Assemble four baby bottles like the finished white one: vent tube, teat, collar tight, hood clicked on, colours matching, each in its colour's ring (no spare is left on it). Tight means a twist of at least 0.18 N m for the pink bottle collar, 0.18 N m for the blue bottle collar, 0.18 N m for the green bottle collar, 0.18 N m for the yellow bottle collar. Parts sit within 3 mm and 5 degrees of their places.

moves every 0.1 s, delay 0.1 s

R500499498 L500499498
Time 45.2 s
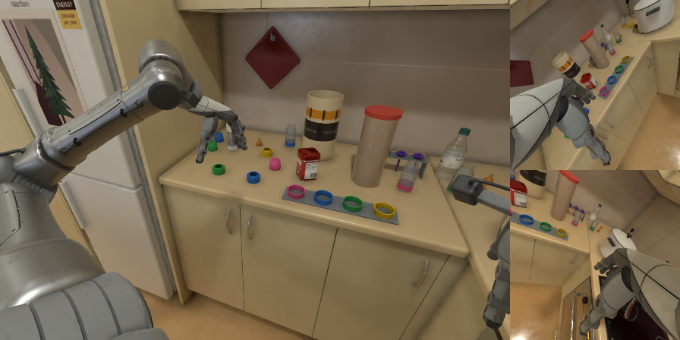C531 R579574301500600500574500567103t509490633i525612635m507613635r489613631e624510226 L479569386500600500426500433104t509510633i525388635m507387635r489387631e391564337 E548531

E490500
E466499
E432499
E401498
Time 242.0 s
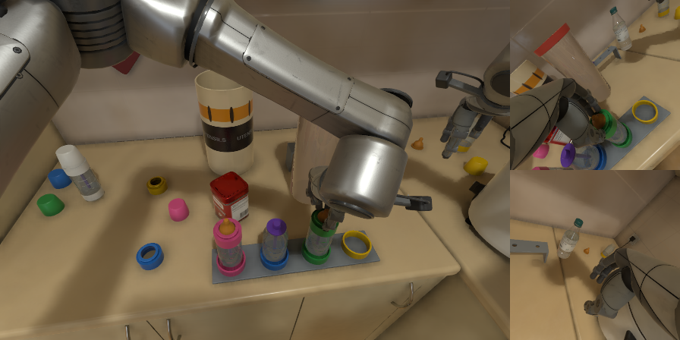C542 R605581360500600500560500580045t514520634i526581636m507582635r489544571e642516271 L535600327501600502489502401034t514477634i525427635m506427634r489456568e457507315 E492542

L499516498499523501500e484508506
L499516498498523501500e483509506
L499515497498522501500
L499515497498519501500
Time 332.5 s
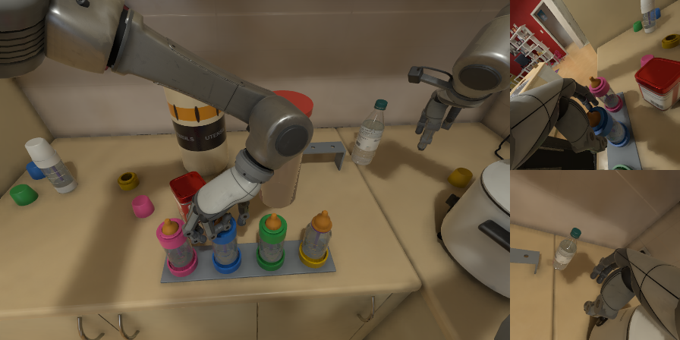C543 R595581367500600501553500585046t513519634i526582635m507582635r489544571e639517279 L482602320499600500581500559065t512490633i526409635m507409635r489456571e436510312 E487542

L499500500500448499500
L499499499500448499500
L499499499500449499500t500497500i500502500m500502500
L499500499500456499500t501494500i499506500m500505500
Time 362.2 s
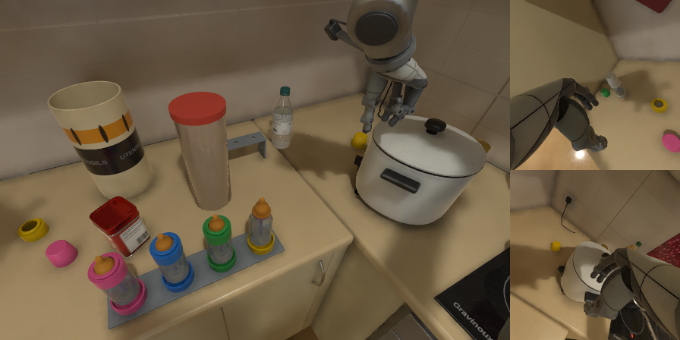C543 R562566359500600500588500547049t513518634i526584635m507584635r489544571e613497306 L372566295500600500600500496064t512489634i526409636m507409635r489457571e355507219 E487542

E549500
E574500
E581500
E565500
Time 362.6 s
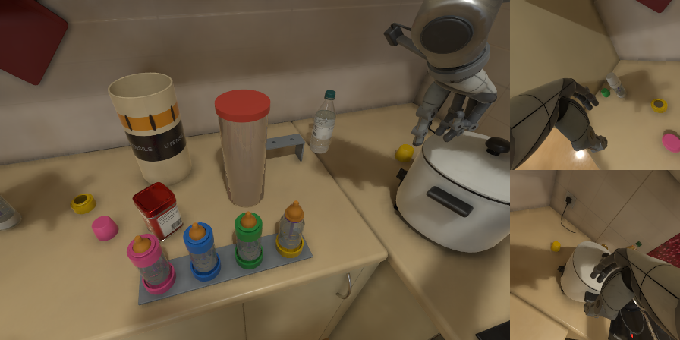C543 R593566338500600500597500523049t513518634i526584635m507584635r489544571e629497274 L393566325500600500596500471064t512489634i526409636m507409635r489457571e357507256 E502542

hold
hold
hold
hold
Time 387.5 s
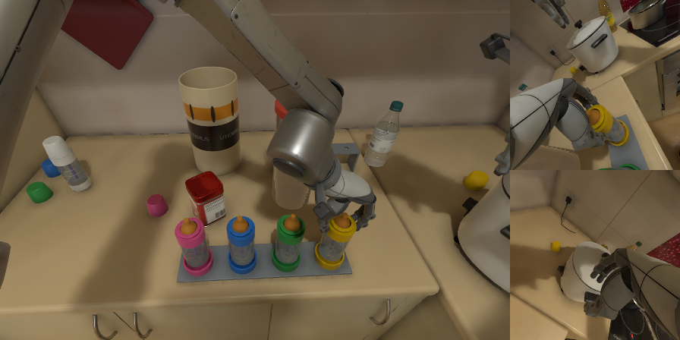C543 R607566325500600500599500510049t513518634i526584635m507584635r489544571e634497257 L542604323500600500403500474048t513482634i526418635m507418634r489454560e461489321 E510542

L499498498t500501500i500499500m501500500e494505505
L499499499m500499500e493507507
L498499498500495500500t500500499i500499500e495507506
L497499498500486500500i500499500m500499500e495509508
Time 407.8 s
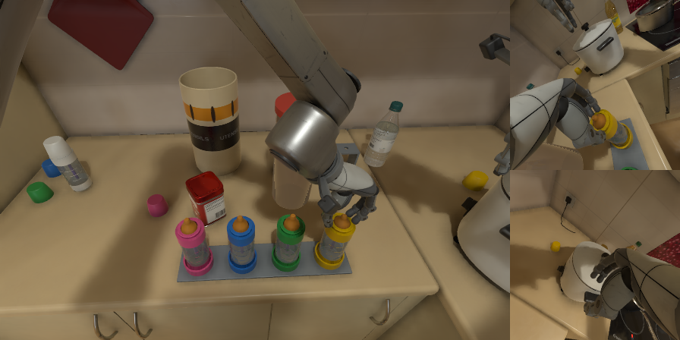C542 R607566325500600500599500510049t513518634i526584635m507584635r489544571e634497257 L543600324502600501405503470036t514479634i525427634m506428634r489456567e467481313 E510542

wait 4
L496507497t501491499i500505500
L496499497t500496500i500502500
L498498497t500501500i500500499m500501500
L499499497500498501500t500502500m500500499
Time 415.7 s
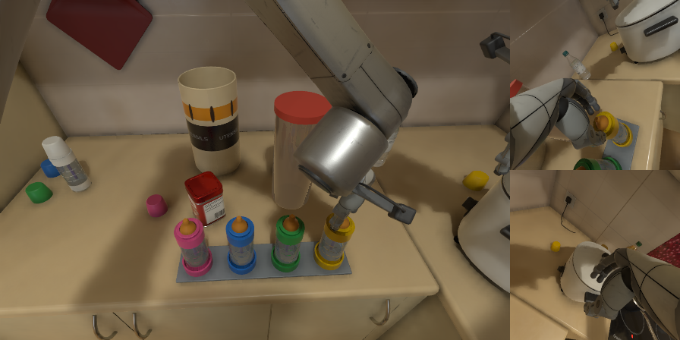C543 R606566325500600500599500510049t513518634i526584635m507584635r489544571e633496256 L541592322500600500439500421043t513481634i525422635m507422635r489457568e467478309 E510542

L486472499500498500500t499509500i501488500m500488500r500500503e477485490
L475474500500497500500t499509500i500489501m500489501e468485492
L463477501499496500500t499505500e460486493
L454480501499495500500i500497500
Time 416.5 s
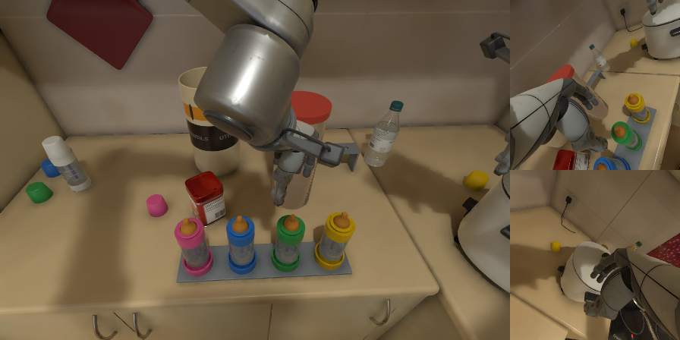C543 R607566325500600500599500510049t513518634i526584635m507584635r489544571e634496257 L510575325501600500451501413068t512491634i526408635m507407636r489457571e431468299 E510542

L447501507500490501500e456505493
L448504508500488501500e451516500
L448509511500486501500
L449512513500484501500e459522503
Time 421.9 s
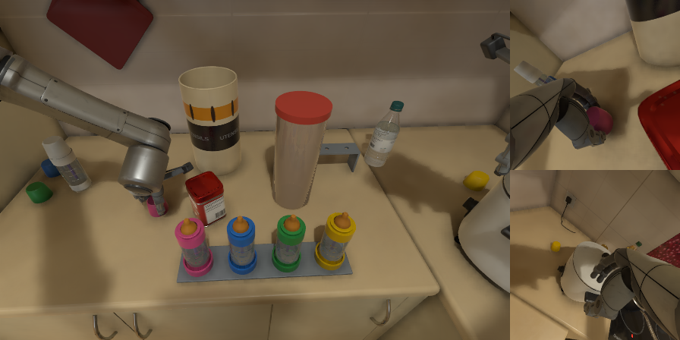C543 R607566325500600500599500510049t513518634i526584635m507584635r489544571e634497256 L432630358499600500565500424042t514480634i526422635m507422635r489456567e392517321 E510542

L500484497500497500500t501479496r500500497
L502478491500491500500t502478495r500499497e502486496
L504474485500483500500t502478495r500499497e507486499
L508469480500474500500t502478495r500499497e512487502
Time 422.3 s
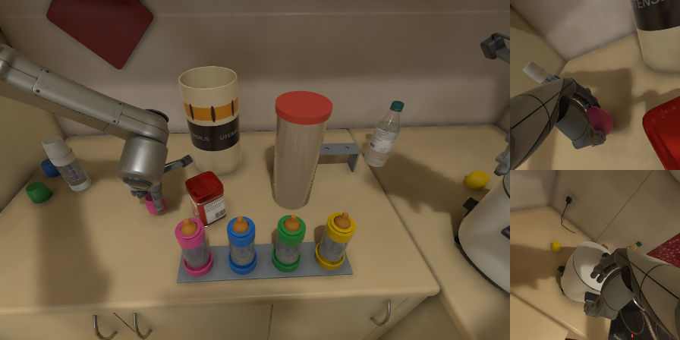C543 R607566325500600500600500510049t513518634i526584635m507584635r489544571e634496256 L432623356500600500572500431042t514480634i526422635m507422636r489456563e392512319 E510542

L512466475500468500500t502478495r500499498e516487504
L517465474499467500500t502478495e519487505
L520464475499467500500t502478495r500498499
L523463475499468501500t502478495
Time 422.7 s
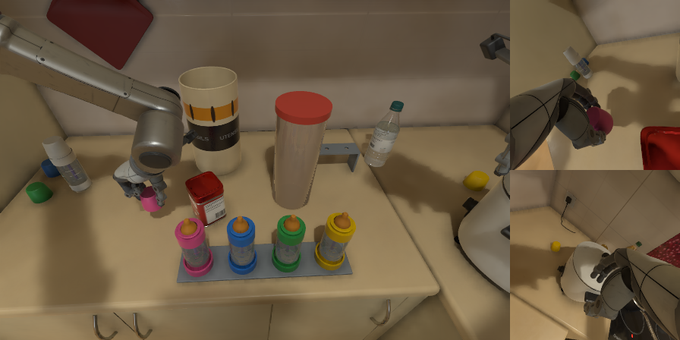C543 R607566325500600500599500510049t513518634i526584635m507584635r489544571e634496256 L438608346501600501596500471042t514480634i526422635m507422636r489455561e398506320 E510542

L525463474499470501500t502478495
L527463473499473500500t502478495
L529463473499476499500t502478495e519484500
L529465472499478500500t502478495e520483499
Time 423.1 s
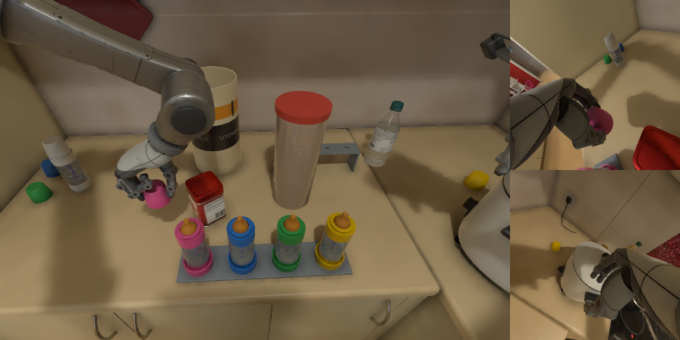C543 R607566325500600500600500510049t513518634i526584635m507584635r489544571e634496256 L449592335500600501599500514042t514480634i526422635m507422636r489453560e406499320 E510542

L529467471499480500500t502478495e520485499
L527472472499482499500t502478495e517487498
L524478475499485499500t502478495
L518487481499489500500t502478495
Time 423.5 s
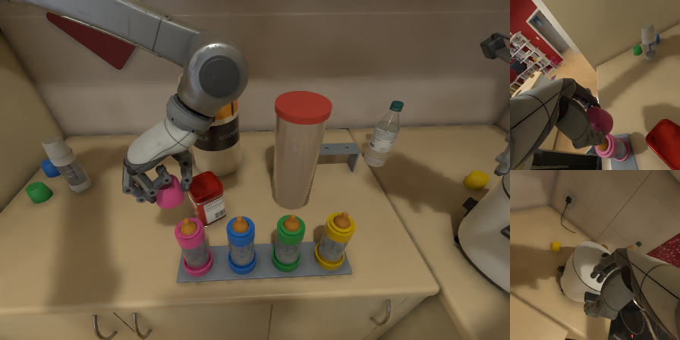C543 R607566325500600500599500510049t513518634i526584635m507584635r489544571e633497256 L462579323500600501591500541041t514480634i526422635m507422636r489453560e413492319 E510542

L512495486499492500500t502478495
L506501492499495499500t502478495
L501504497t502478495
Lt502478495
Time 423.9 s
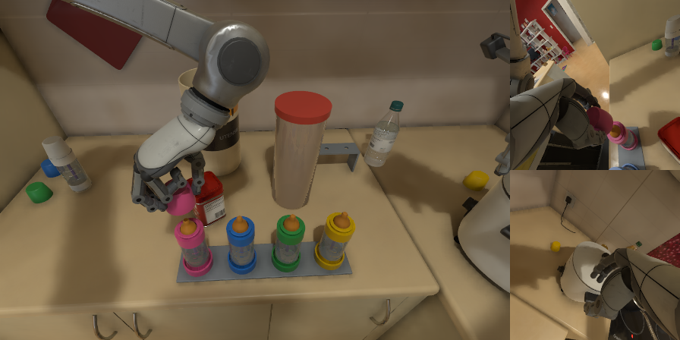C543 R607566325500600500599500510049t513518634i526584635m507584635r489544571e633496256 L467577318500600501586500550041t514480634i526422635m507422636r489453560e416492320 E510542

Lt502478495
Lt502478495
Lt502478495
Lt502478495
Lt502478495
Lt502478495
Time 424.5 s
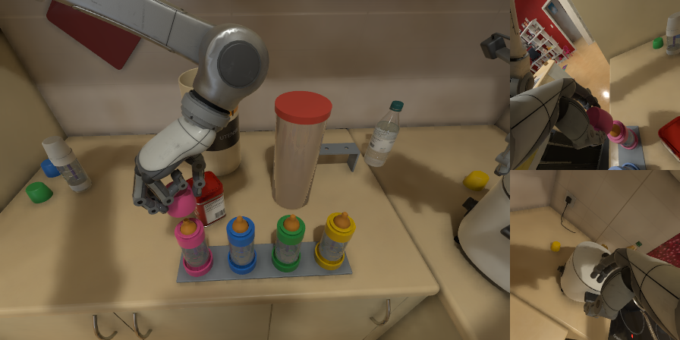C543 R607566325500600500599500510049t513518634i526584635m507584635r489544571e634496256 L467578318500600500586500550041t514480634i526422635m507422636r489453560e416492320 E510542

Lt502478495
Lt502478495
L498500499t502478495
Lt502478495
Lt502478495
Lt502478495
Lt502478495
L499503500498500500500t503473493i498513497m499514495
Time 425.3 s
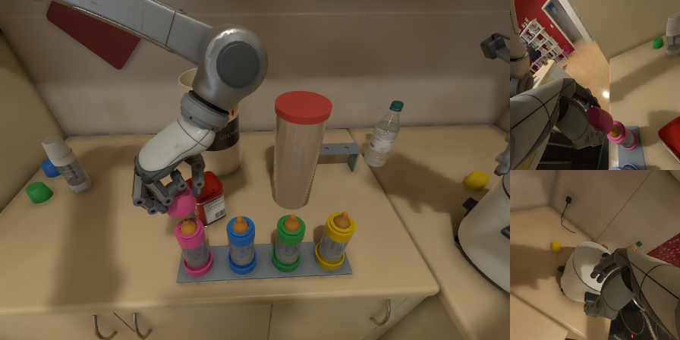C543 R607566325500600500599500510049t513518634i526584635m507584635r489544571e634496256 L466578318500600500586500550041t514480634i526422635m507422636r489453560e416492320 E510542

L499510501494500500500t503471493i498514497m499515495
L499516505489500499500t503471493
L499521509483500499500t503471493
L499522508483499499500t503471493
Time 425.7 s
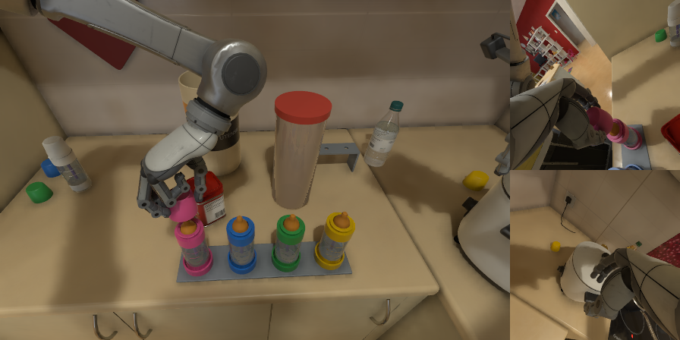C543 R607566325500600500599500510049t513518634i526584635m507584635r489544571e634497257 L466585320501599483586508550041t514480634i526422635m507422635r489453560e416501326 E510542

L499520504490500499500t503471493e505519512
L499515500t503471493
L499510498500500500500t503471493
L499506498t503471493
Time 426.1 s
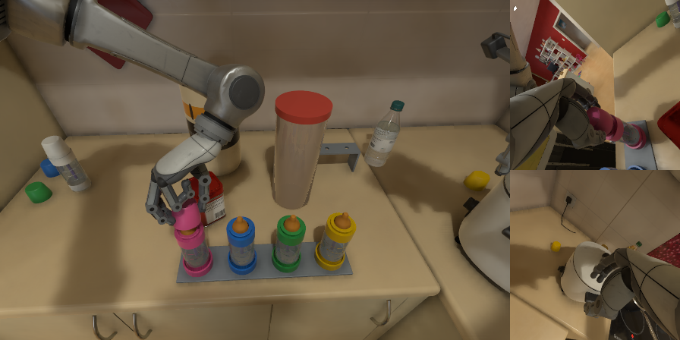C543 R607566325500600500599500510049t513518634i526584635m507584635r489544571e634496256 L466592321501596474586512549041t514480634i526422635m507422635r489453560e418506329 E510542

L499506499t503471493
L499505500t503471493
L499503499t503471493
L499501497t503471493
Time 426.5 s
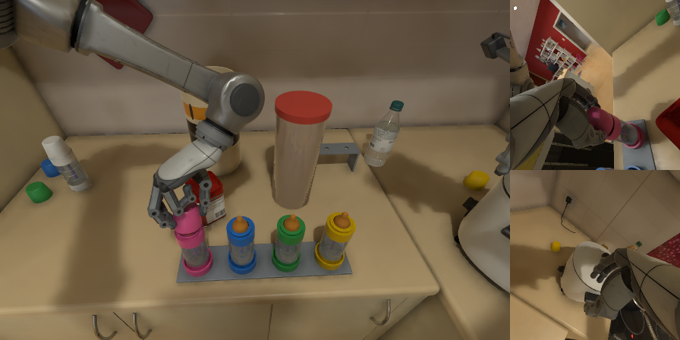C543 R607566325500600500599500510049t513518634i526584635m507584635r489544571e634496256 L466594321501597474586512549041t514479634i526422635m507422635r489453560e418508330 E510542

L499500495502500500500t503471492
L499500494504500500500t503471492
L500500493506500500500t503471492
L500501492509500500500t503471493
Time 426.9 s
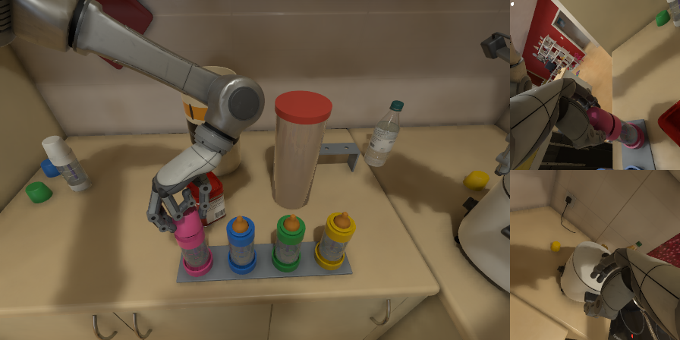C543 R607566325500600500599500510049t513518634i526584635m507584635r489544571e634496256 L467594319501598479586510550041t514479634i526422635m507422635r489453560e418506329 E510542

L499502493512500500500t503472493
L499502495512500500500t503472493
L500502497511500501500t503471492
L500503498508500501500t503471492
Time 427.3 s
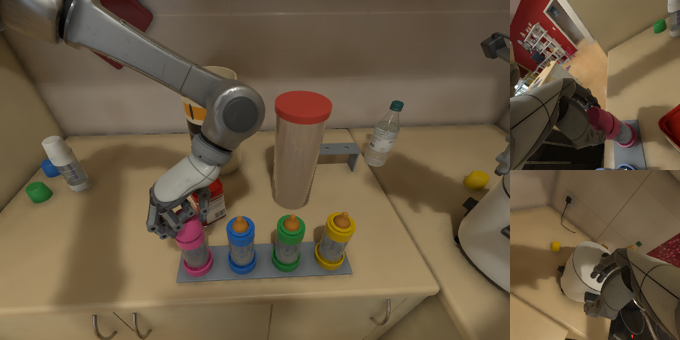C543 R607566325500600500599500510049t513518634i526584635m507584635r489544571e634496256 L467596318500600497586501550041t514479634i526422635m507422635r489453560e420502328 E510542

L499504499t503471492e504498501
L498505499t503472492e503501502
L498507499t503472492
L498507500t503471493i497515497
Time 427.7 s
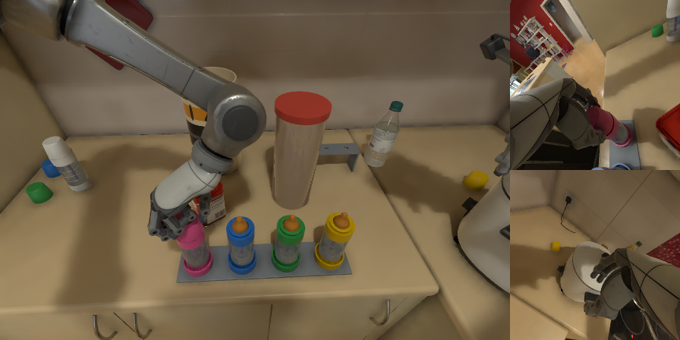C543 R607567325500600500599500510049t513518634i526584635m507584635r489544571e633497257 L467597318500600500586500551041t514480634i526422635m507423635r489453560e421502328 E510542

L499506500t503471493i497514497
L499506499t502471493i498514497
Lt502471493
Lt502471493
L499504499t501485498i499507499m500507498
L499500499t500501500i499500500m500501500
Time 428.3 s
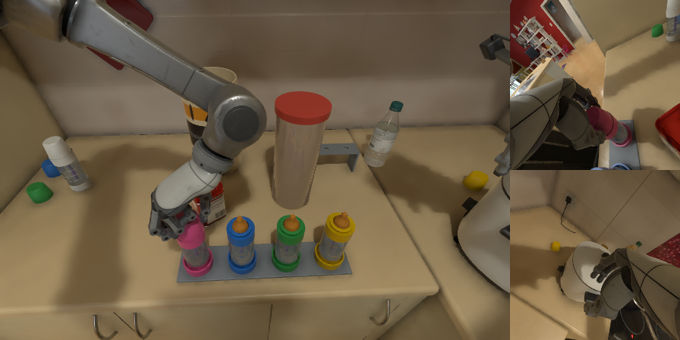C543 R607567325500600500599500510049t513518634i526584635m507584635r489544571e633497257 L467597319500600500586500551041t514480634i526422635m507423635r489453560e421502328 E510542

L498498499i499499500m500499500
L498498498
L499494498t500499500i500499500m500499500
L499486499t500501500i500499500m500499500
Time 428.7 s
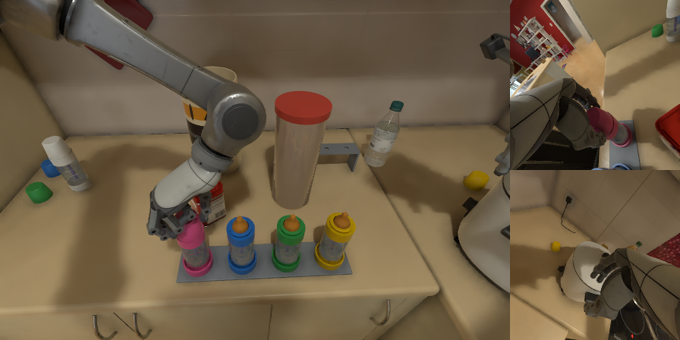C543 R607566325500600500599500510049t513518634i526584635m507584635r489544571e634496256 L466596318500600500586500551045t513482634i526421635m507421635r489453560e421501327 E510542

L499479499t499504500i500496500m500496500
L499474499500501500500t499506500i500492500m500491500r500502505
L494471500500504500500t499508500i500489500m500489500
L485470504500509500500i500491500m500491500r500501506e484485484
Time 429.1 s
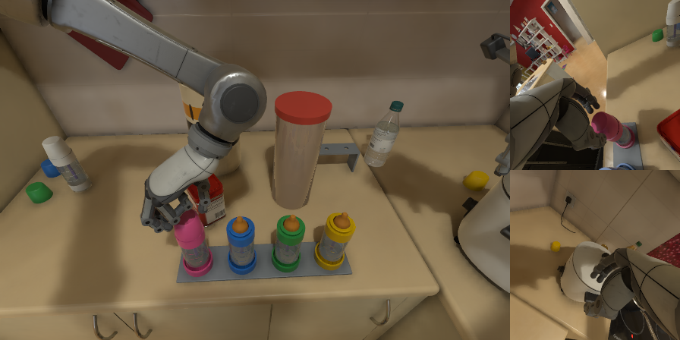C543 R607566325500600500599500510049t513518634i526584635m507584635r489544571e634497256 L466587318500600500587500549055t513486634i526415635m507415635r489455563e417496323 E510542

L474475507500513500500r500501506e475488481
L462482510500515500500r500501505e465496480
L453491513500516500500m500499500r500501504e459503480
L449499515500516501500e458507479
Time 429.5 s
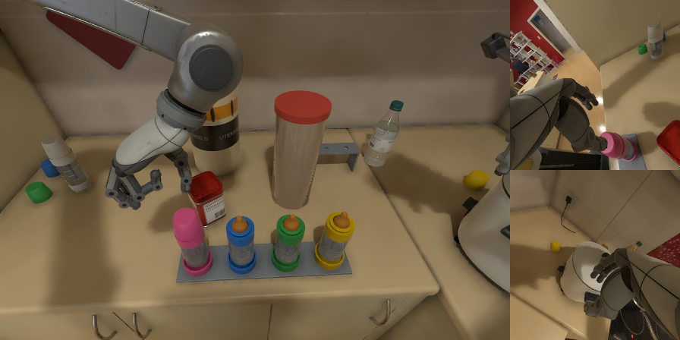C543 R607566325500600500599500510049t513518634i526584635m507584635r489544571e633496256 L453577323501600499595499531067t512491634i526408635m507408635r489456570e401493313 E510542

L449504516501516501500e459511478
L450508516501515501500e459514477
L451510515501513501500e462515476
L452513515501513501500
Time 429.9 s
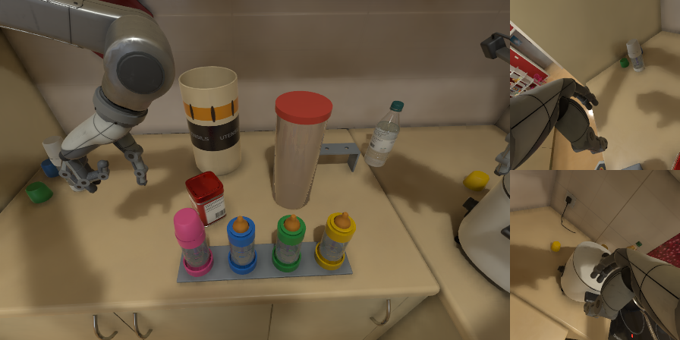C543 R607566325500600500599500510049t513518634i526584635m507584635r489544571e634497256 L432579330501600499600499508067t512491634i526408635m507408635r489456571e382499302 E510542

L452514515501513501500
L452515516501512501500
L452516516501512501500
L452517516501512501500
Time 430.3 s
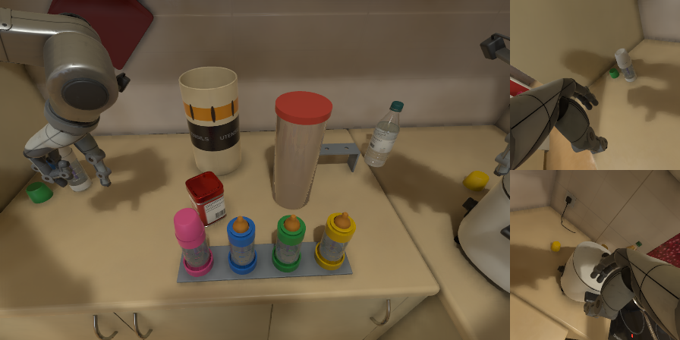C543 R607566325500600500599500510049t513518634i526584635m507584635r489544571e634497257 L411585337501600499599499489067t512491634i526408635m507408635r489456571e367508289 E510542

L453518516501512501500
L454518517501512501500
L454518517502512501500
L454518518502512501500
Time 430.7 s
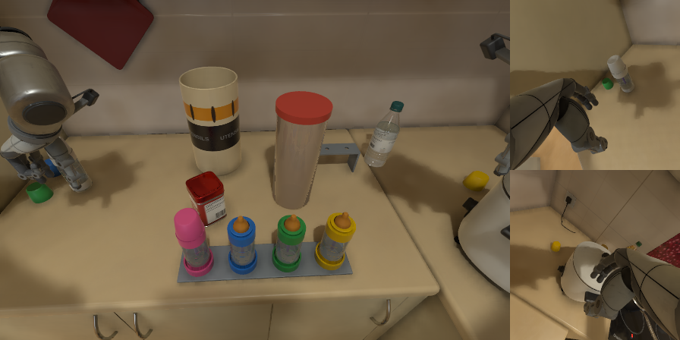C543 R607566325500600500599500510049t513518634i526584635m507584635r489544571e634497257 L391593345501600499596499471067t512491634i526408635m507408635r489456571e358516276 E510542

L454518518501512501500
L455518519501512501500
L455518520502513501500
L455518520502513500500
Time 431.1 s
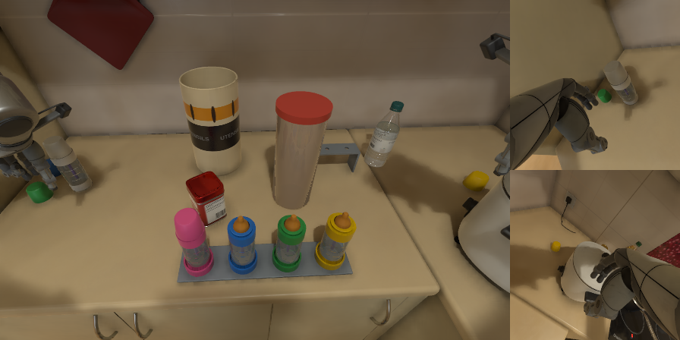C543 R607566325500600500599500510049t513518634i526584635m507584635r489544571e634497257 L371602354500600498589499454067t512491634i526408635m507408635r489456571e355521269 E510542

L456518520502514500500
L457518522502515501500
L462516522502514501500
L468514520501513500500
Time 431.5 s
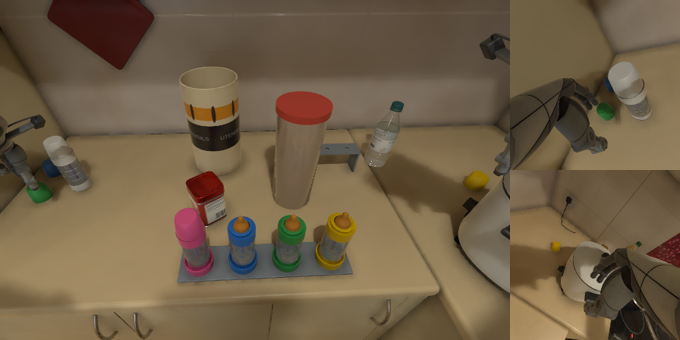C543 R607566325500600500599500510049t513518634i526584635m507584635r489544571e634497257 L352610364500600499577499436067t512491634i526408635m507408635r489456571e355523270 E510542

L476512515501512500500
L485511510502509501500
L493509505502506501500
L498506501
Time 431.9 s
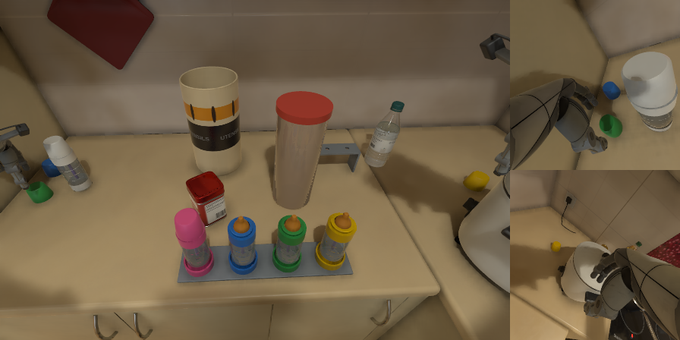C543 R607566325500600500599500510049t513518634i526584635m507584635r489544571e634497256 L343616370500600499566499425067t512491634i526408635m507408635r489456571e355524274 E510542

L500503499
hold
L501500499
hold
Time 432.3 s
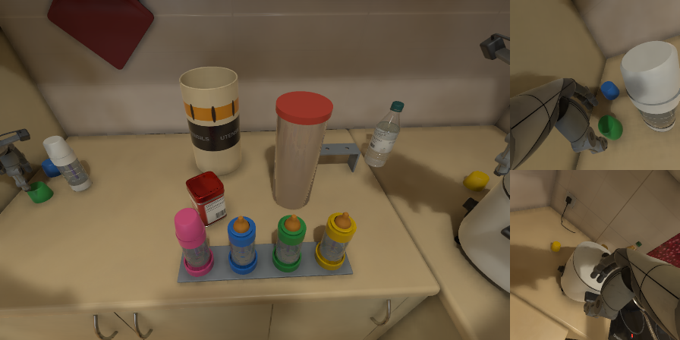C543 R607566325500600500599500510049t513518634i526584635m507584635r489544571e634497257 L343617370500600500565500424067t512491634i526408635m507408635r489456571e355524274 E510542

hold
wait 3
L503497499
hold
hold
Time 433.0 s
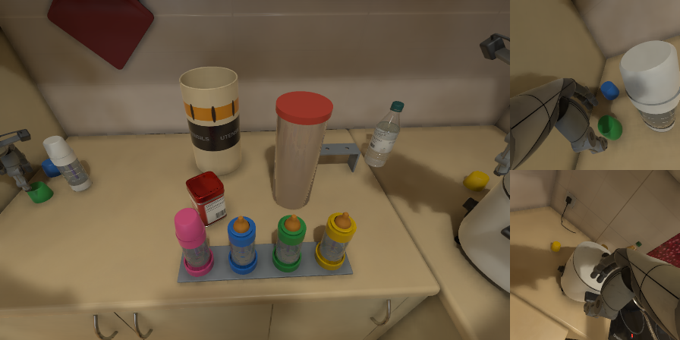C543 R607566325500600500599500510049t513518634i526584635m507584635r489544571e634497257 L343617370500600500565500424067t512491634i526408635m507408635r489456571e355524274 E510542

hold
L501506499
L501513499
L502517500
